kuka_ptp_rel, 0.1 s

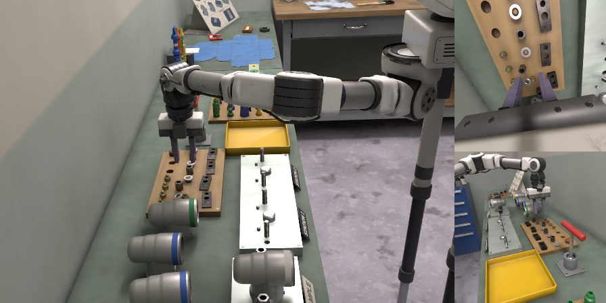R joints -43 105 97 92 75 82 43, 787 -30 115, 0 -1 -100, -100 0 0, 31. Torso joints 625. Base. Camera 600 1145 746, 6 -88 -46, -100 -4 -5

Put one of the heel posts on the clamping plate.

PTP_REL {A1 3.64, A2 -1.35, A3 1.01, A4 -4.80, A5 0.59, A6 -0.03, A7 1.14}
